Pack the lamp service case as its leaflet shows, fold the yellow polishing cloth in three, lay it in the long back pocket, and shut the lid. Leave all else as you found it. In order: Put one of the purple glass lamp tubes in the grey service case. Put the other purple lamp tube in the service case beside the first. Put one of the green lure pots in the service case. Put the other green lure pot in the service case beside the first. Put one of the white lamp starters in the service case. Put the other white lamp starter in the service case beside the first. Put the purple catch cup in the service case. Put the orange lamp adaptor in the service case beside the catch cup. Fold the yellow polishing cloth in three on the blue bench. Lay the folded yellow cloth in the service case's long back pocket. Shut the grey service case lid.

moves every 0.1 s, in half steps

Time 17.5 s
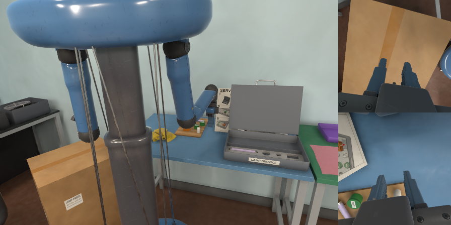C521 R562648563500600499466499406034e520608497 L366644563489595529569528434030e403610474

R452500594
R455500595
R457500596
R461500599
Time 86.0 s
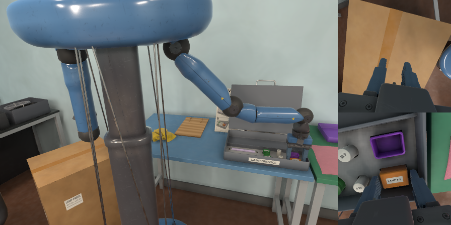C521 R650657469501600500594500467056e571587476 L370644565490596527568527432030e402610475

R471442523500494500500 L574506547489510496500
R443456543500486500500 L586506554488512497500
R425476556500482500500 L590504557488512497500
R418494564500480500500 L591504556487512495500
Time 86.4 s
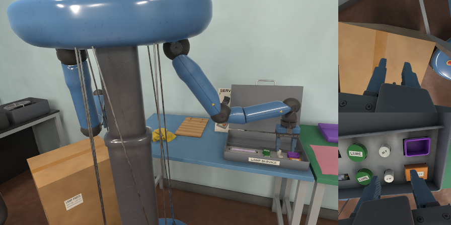C521 R637649479501600500597499477056e559596480 L389646577494598519562518424030e401609487

R414502566500480500500 L591504556487514495500
R414502566503480501500 L591504556488514494500
R414500566503478501500 L593504555488512494500
R413500564500478500500 L590504554487512495500
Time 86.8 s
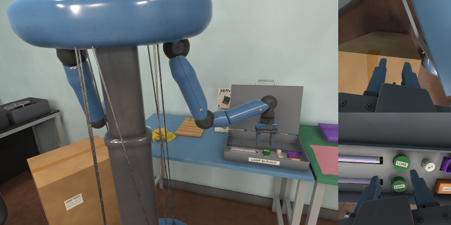C521 R618649493502600501600498493056e541604484 L410647589498600509554508417030e404605503

R411502565500478500500 L591504556487512495500
R414502566502478499500 L591504556487512495500
R414500566502480499500 L588502553489512496500
R416500565500480500500 L582502549489512496500
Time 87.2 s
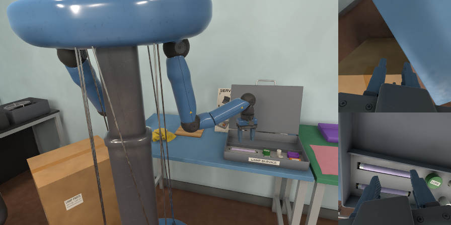C521 R599649508503600501600497509056e524608485 L430648601501600499546498411030e412595521

R415500563501478502500 L566502541491510495500
R413500564503478501500 L548500530494508496500
R414500566502480499500 L525500515
R414500566502480499500
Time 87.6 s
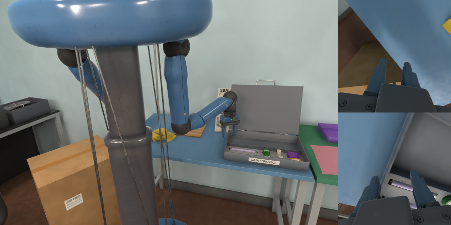C521 R580649523503600502597496525056e512610482 L439648607503600494542494410030e418586532

R413500564502478499500
R412500562502478499472
R411500560503480501500
R410500557503480501500
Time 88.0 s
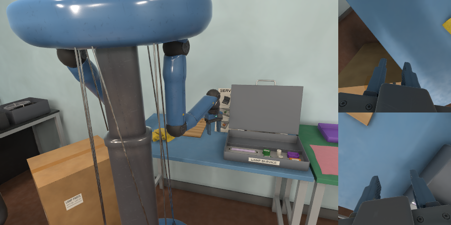C521 R560649536504600503592495540056e506609477 L439648607503600495542494410030e418587532

R407500551500480500500
R406500550500478500500
R403500547503478501500
R403500547503480501500
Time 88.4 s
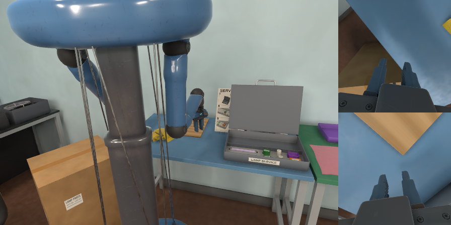C521 R539648547504600504584494554028e506609473 L439648607503600495542494410030e418587532

R403500547502480499500
R403500547500478500500
R403498547501478502500
R403498547501480502500
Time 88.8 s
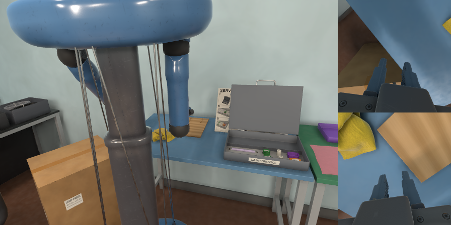C521 R518648557504600505574493567028e510609475 L439648607503600495542494410030e418587532

R401500548502480499500
R400500546502478499500
R403498547500478500500
R403498547500480500500
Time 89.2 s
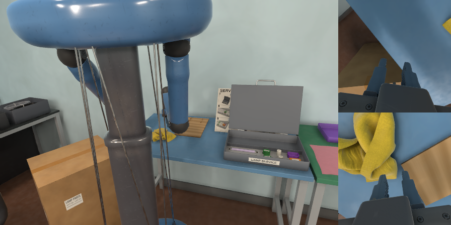C521 R496648567505600506562492578028e510609486 L439648606503600495542494410030e418587532

R403500547501480502500
R410500543501480502500
R428498535502484499500
R448498525502490499500
